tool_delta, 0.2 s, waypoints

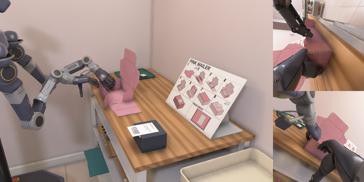R -294 520 1302, 46 87 19, 80 -50 33, 96, tips 11 -25 117, 21 91 126, 4 94 126, -13 91 122, -27 93 108. L -180 540 1407, 63 74 23, -36 2 93, 9, tips 15 -35 125, 22 -60 127, 4 -58 127, -12 -59 122, -28 -62 109. Base. Camera 1419, 0 38 93, 100 0 0

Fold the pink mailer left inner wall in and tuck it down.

R456531461500500500500t500497499i500500500m500500500r500500500l500500500 L503500504501500501491t503486496i500503499m500509497r500500500l500499500 B500501500
